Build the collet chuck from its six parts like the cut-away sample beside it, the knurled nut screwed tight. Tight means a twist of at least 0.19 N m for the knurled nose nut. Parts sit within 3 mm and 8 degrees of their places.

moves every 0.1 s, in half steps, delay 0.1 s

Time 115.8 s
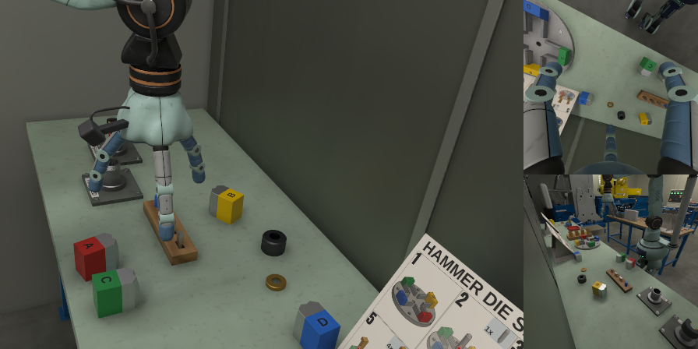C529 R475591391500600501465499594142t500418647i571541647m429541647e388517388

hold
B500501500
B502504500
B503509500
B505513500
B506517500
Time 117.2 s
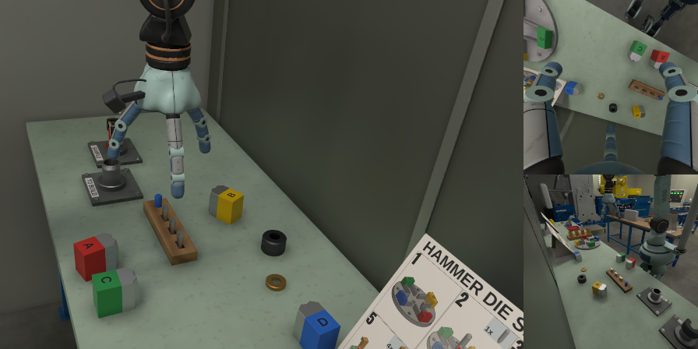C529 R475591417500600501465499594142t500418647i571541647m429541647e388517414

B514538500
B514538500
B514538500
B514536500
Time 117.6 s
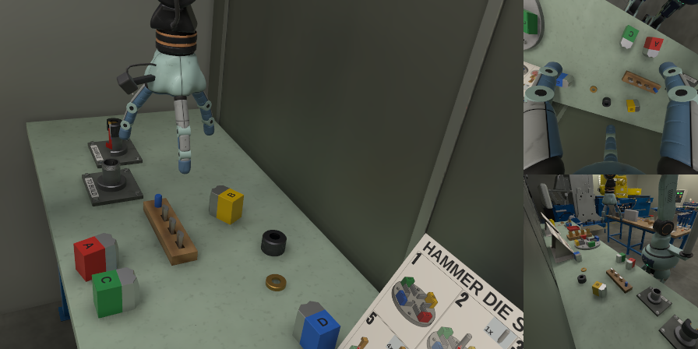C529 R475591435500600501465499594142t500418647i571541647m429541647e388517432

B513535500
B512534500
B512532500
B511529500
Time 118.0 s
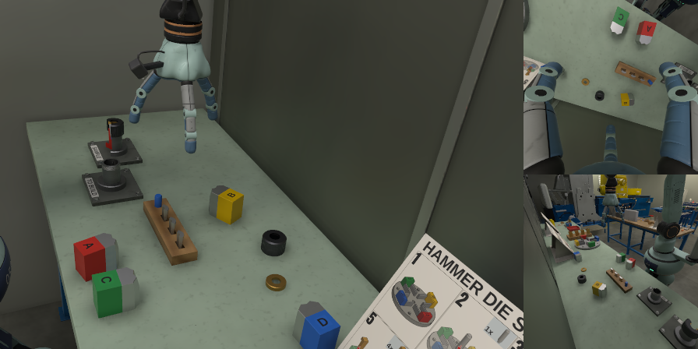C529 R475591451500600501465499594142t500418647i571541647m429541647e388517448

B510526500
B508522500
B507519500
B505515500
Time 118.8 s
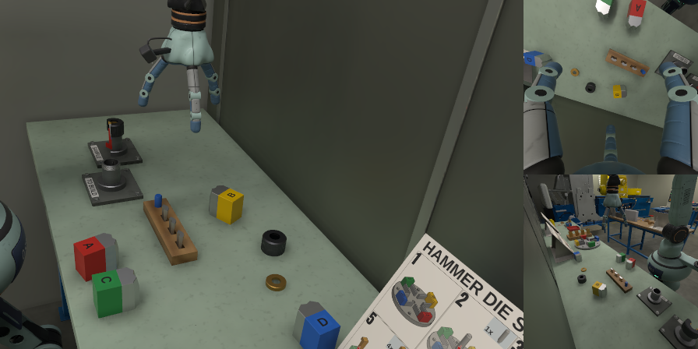C529 R475591469500600501465500594142t500418647i571541647m429541647e388517466

hold
hold
hold
R498506506500498500500t500505500i495497500m505497500
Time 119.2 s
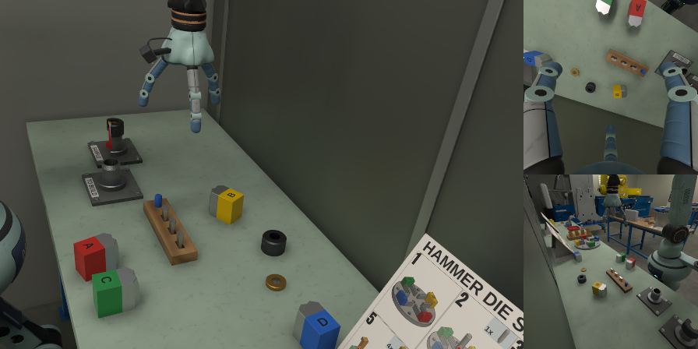C529 R475591469500600501465499594142t500418647i571541647m429541647e388517466

R495514509500496500500t500512500i490494500m510494500
R493520515500494500500t500511500i490494500m510494500
R489526520500492500500t500509499i491495499m509495499
R488532524500490500500t500506500i491495500m509495500
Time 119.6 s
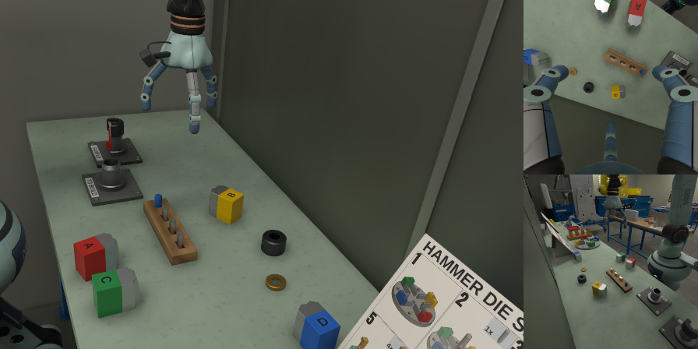C529 R474593470500600501463499593130t500427647i563536647m437536647e387517466

R487536527500488500500t500505500i490495500m510495500
R486542531500486500500t500506500i490494500m510494500
R483544532500486500500t500507500i490494500m510494500
R483548534500484500500t500508500i490494500m510494500
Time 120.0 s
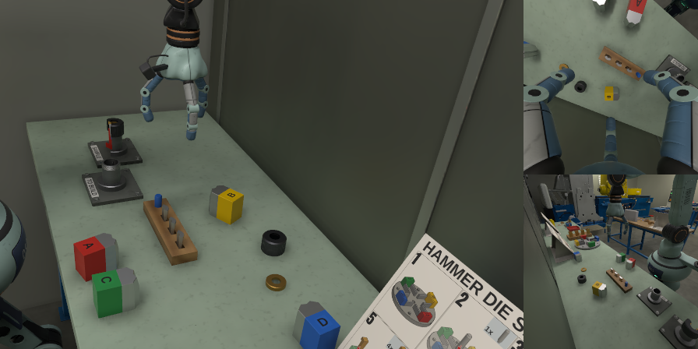C529 R471602477500600500455500589104t500436647i550529647m450529647e387517467

R483548534500484500500t500508500i490494500m510494500
R483548534502484501500t500508500i490494500m510494500
R483546534502486501500t500509500i490494500m510494500
R483546534500486500500t500509500i489494500m511494500
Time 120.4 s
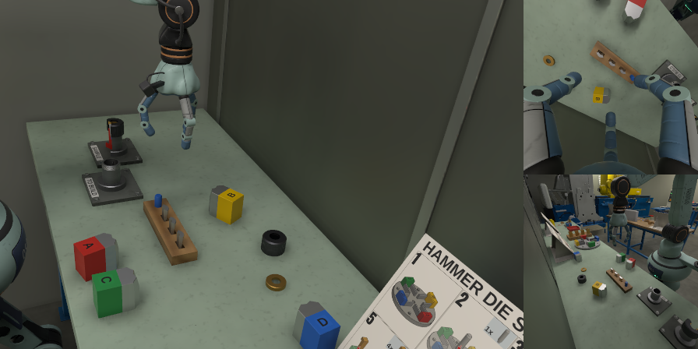C529 R467612484500600500444500583079t500446647i538522647m462522647e387517468

R483546534500484500500t500511500i489494500m511494500
R483548534500484500500t500512500i489494500m511494500
R483546534500486500500t500512500i494496500m506496500
R485546535502486501500t500512500i495497500m505497500
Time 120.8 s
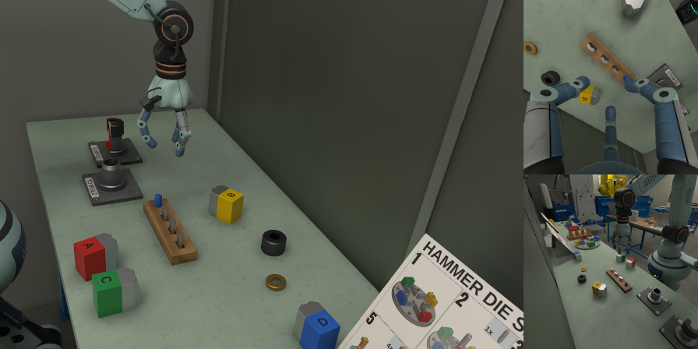C529 R464621491500600500436500577055t500457647i527516647m473516647e390518470

R485546535502484501500t500513500i496498500m504498500
R483546534500484500500t500503499i494497498m506497498
R483546532501486498500t500510496i484491493m516491493
R483548532501486498500t500504499i496498498m504498498
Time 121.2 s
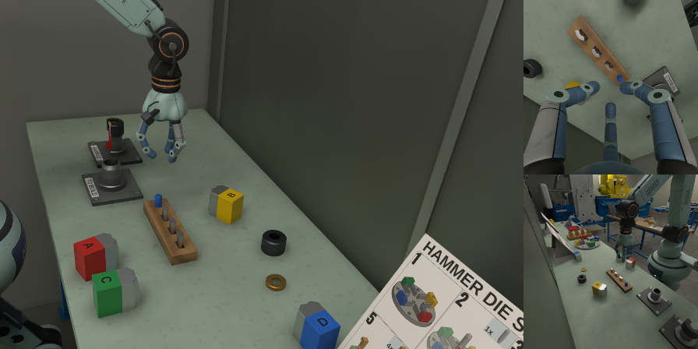C529 R460632499499600500428500569034t500473647i521512647m479512647e394520473

R483548532500486500500t500511497i491495496m509495496
R486548531502486501500t500499502i508505504m492505504
R487546527502488501500t500498502
R489544522500490500500
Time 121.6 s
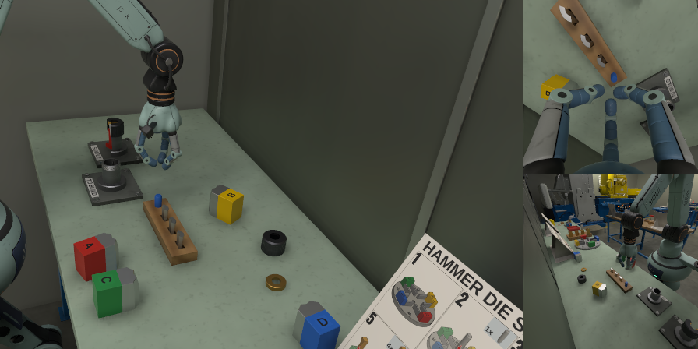C529 R456644507500600500420500560015t500481644i512507643m488507643e399522477

R490542518500492500500i504502501m496502501
R494538513
R498532508500496500500
R499528504
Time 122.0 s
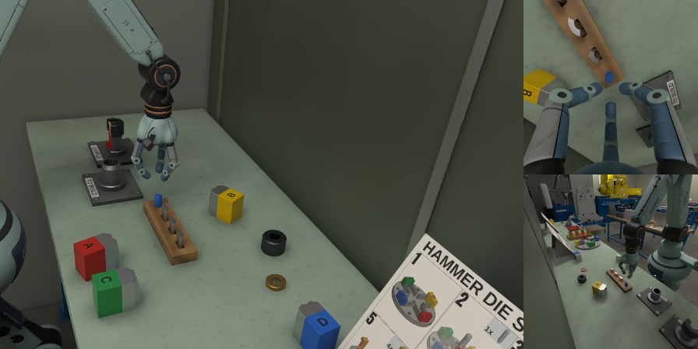C529 R454653511500600499417500555030t500477647i520512647m480512647e404525481

R499524502
R497518501
R500512500
R500506500
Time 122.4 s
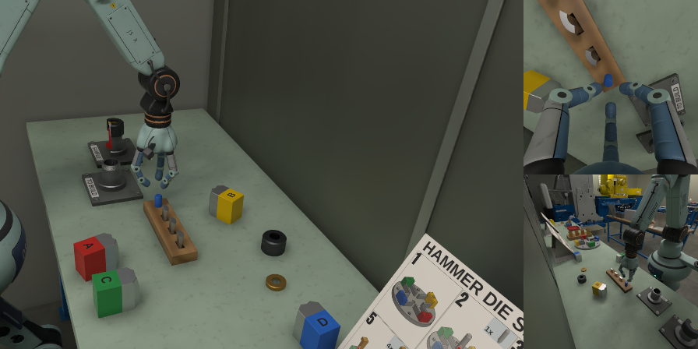C529 R454658511500600499416500554030t500477647i520512647m480512647e407527483

R500502500
hold
hold
R502514501
R506528500
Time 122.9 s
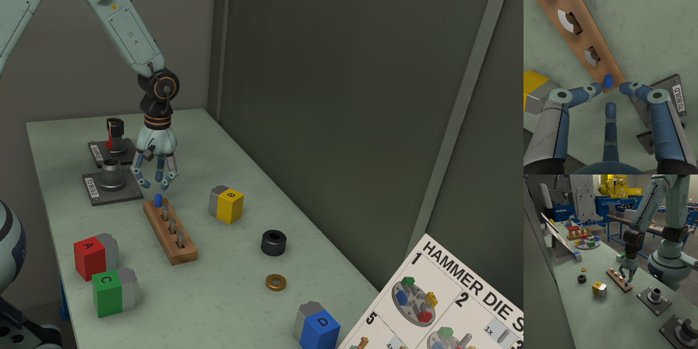C529 R454659511500600499416500554030t500477647i520512647m480512647e408527483

R508538501503500499500
R506540500
R502532501
R500524500
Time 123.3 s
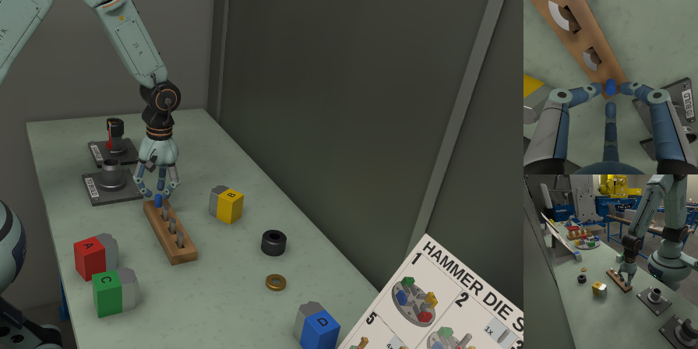C529 R455666511500600500416500554030t500477647i520512647m480512647e413531486

hold
R500504500
hold
hold
Rt500505500i496497500m504497500
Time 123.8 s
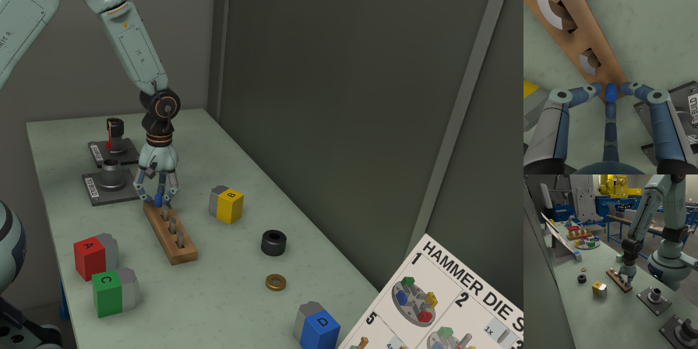C529 R455670511500600500416500554030t500477647i520512647m480512647e415533487

hold
Rt500505500i495497500m505497500
Rt500505500i495497500m505497500
Rt500505500i495497500m505497500
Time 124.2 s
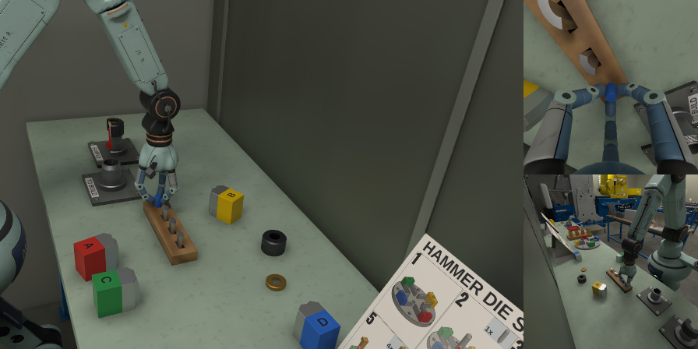C529 R455670511500600500416500554020t500482647i516509647m484509647e415533487

Rt500505500i495497500m505497500
Rt500500499i499500500m503499500
Rt500504498i494496497m506497497
Rt500509495i488493493m511494493
Rt500509496
Ri489494494m509495495
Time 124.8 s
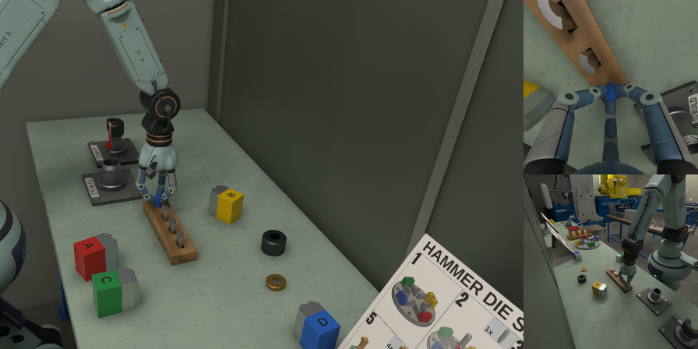C529 R455670511500600500416500554013t500485647i513507647m488507647e415533487

hold
hold
R500478500
R498452499
R495426503
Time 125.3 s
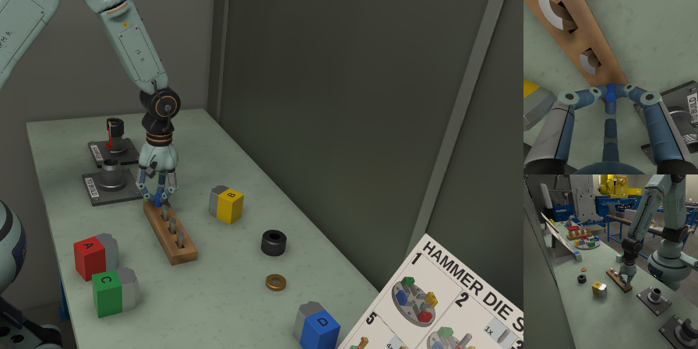C529 R455668511500600500416500554013t500486646i513507647m488507647e414532486

R487408508m510494495
R465410524t500509496i488493493m511494494
R440426542t500510496i486492492m513493493
R420456559t500511495m513492492
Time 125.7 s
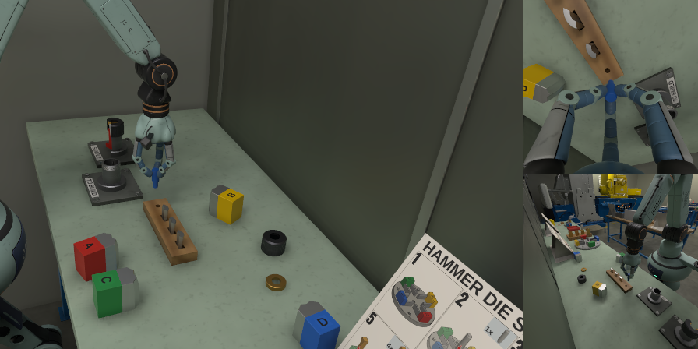C529 R451650514501600501416500554013t500486646i513507647m488507647e401523481

R408482565499500502500
R407498569
R410506566i486491491
R423516555
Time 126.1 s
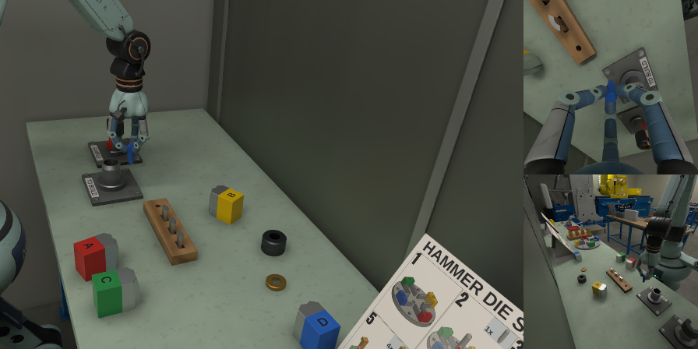C529 R433644527501600500416501554012t500486646i513507647m488507646e391520480

R438524543
R464528526
R486528510
R496520501
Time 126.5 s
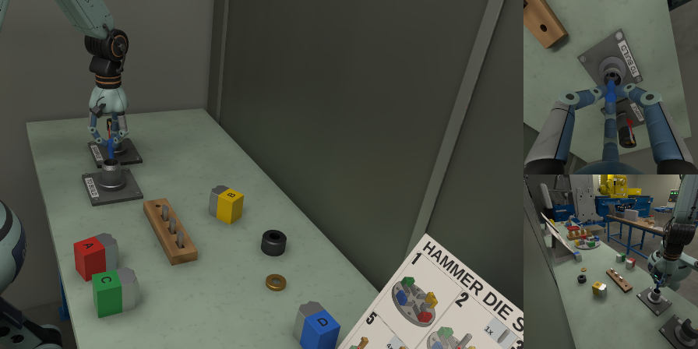C529 R419648537501600500416501554012t500486646i513507647m488506646e390521485

hold
hold
R500500500
hold
R502502501
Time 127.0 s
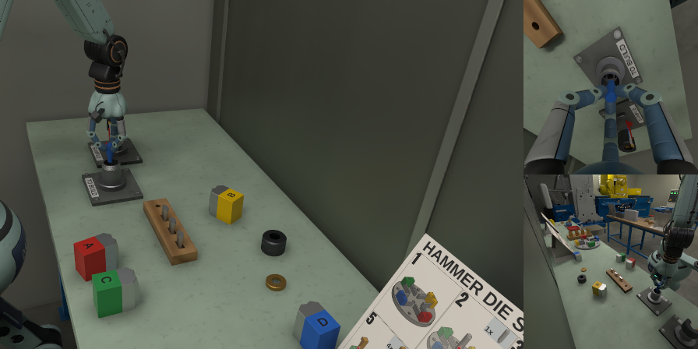C529 R419651537500600500416500554012t500486646i513507647m488506646e391522487

R504506501
R502508501
R500510500
R500510500
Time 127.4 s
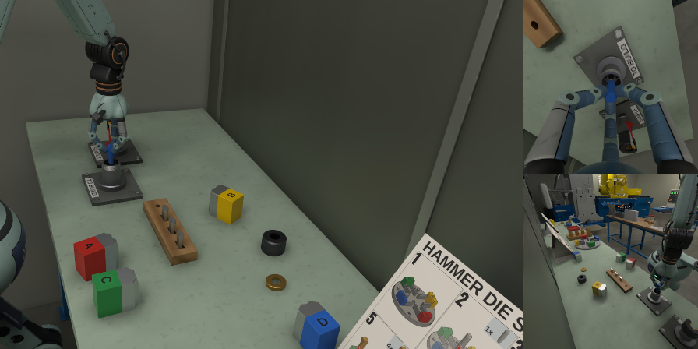C529 R419652537500600500416500554012t500486646i513507646m488506646e392522488

R500512500
R500512500
R500512500
R500510500
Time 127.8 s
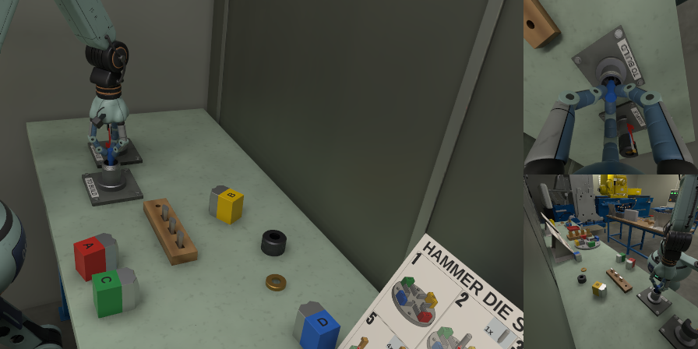C529 R419654537500600500416500554012t500486646i513507646m488506646e393523489

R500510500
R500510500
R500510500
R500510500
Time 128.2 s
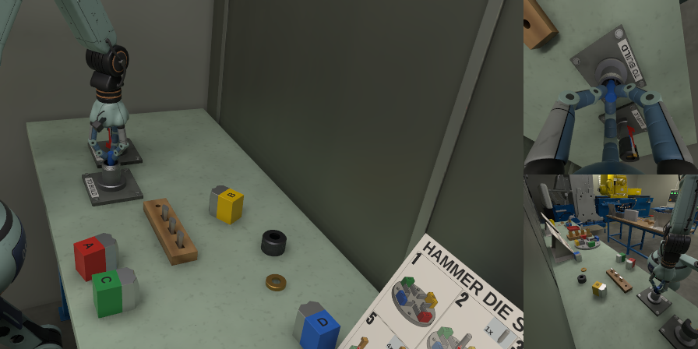C529 R419657537500600500416500554012t500486646i513507646m488506646e394524491

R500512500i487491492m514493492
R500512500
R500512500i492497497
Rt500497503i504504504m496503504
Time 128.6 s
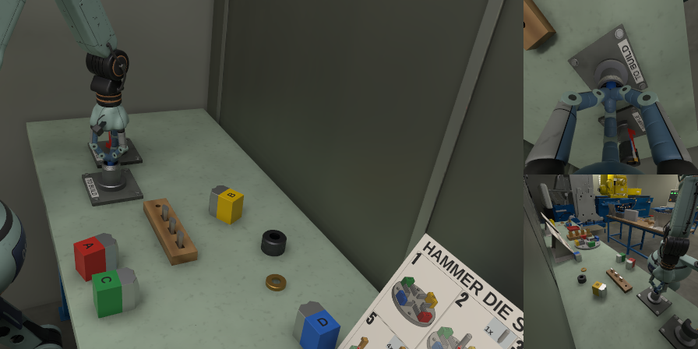C529 R419660537500600500416500554000t500492644i507502643m494503643e396525493

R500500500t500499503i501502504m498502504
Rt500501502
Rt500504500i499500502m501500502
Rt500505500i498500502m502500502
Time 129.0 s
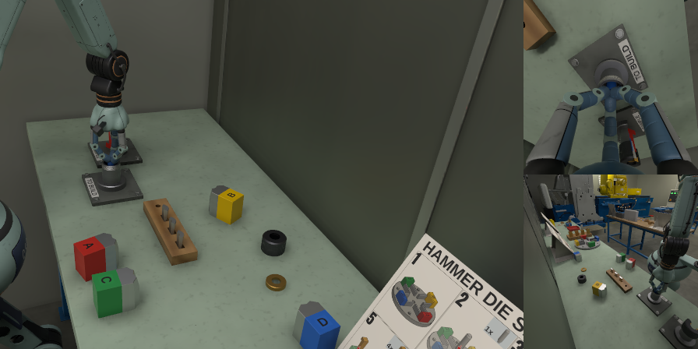C529 R419659537500600500416500554000t500490647i507503645m493503645e396525493

Rt500505499i497500501m503499501
Rt500503499i499501500m500501500
R500504500t500501498i501502499m499501499
R500496500t500495499i505504500m494504500
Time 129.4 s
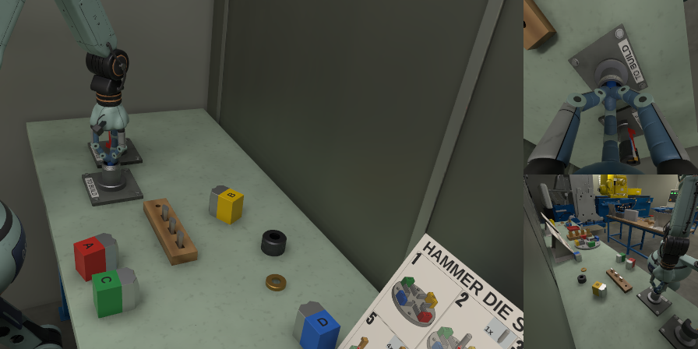C529 R419659537500600500416500554000t500491648i506503647m494503647e395525492

R500488500t500491499i509506501m491506501
R500482500t500490500i509505501m491505501
R500482500m494504500
R500486500i503502500
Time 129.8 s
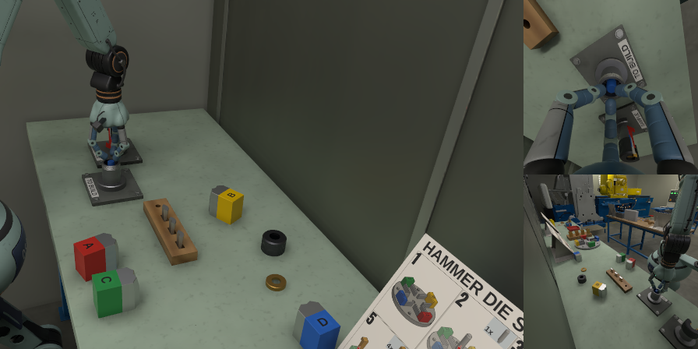C529 R419656537500600500416500554019t500482647i515508647m485508647e394524491

R500490500
hold
R500498500
hold
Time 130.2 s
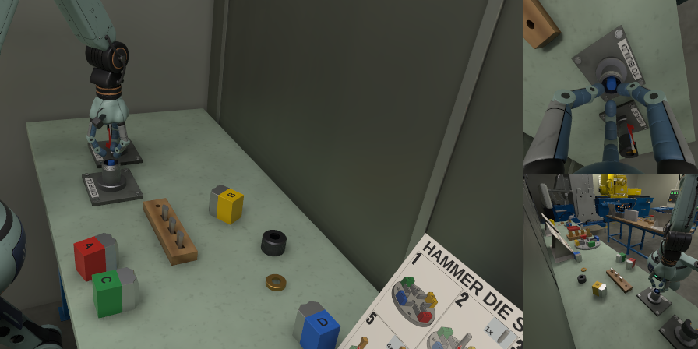C529 R419654537500600500416500554023t500480647i517510647m483510646e393523489

hold
R506484496t500501500
R518468485499500502500
R544472462499500504500
R570486438496500505500
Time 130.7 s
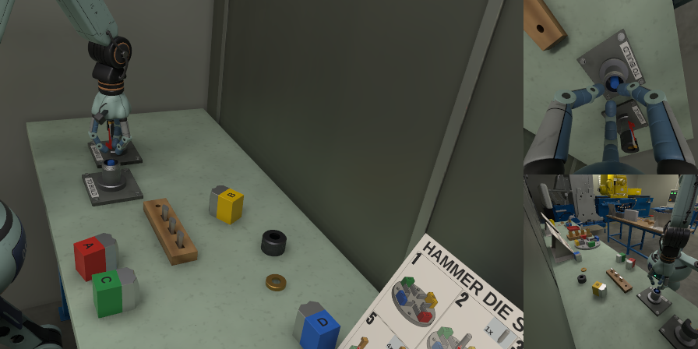C529 R421651535499600500416499554022t500481647i517510647m483510646e392522486

R586494427496502507500
R592498422496502507500
R593500420494500506500
R593504419494500506500
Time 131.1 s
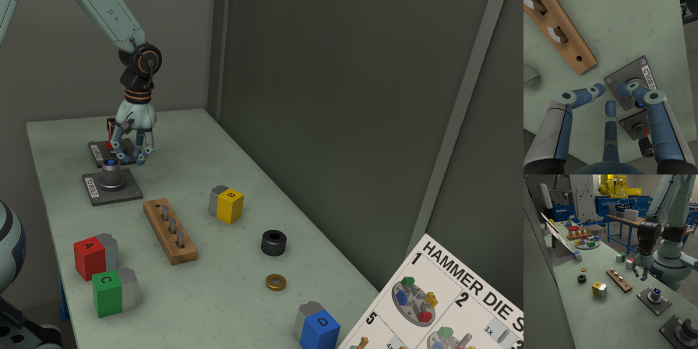C529 R441649518493600498417496555022t500481647i517510647m483510646e397522482

R588514423494500506500
R581528429494500504500
R563548449497500503500
R538560468497500501500
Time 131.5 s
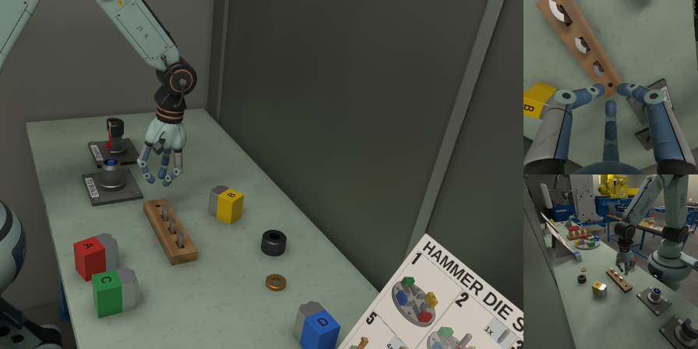C529 R457652504489599495417493555022t500481647i517510647m483510646e409527481

R518554485
R506540496
R500520500
hold
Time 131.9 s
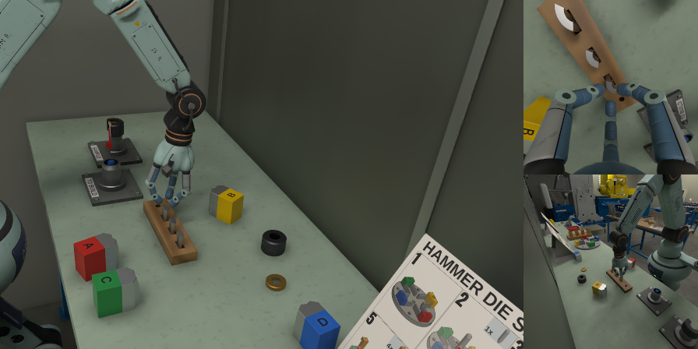C529 R462664500488599494417493555022t500481647i517510647m483510646e418533482

R500500500
hold
R500504500
R500516500
R503528499
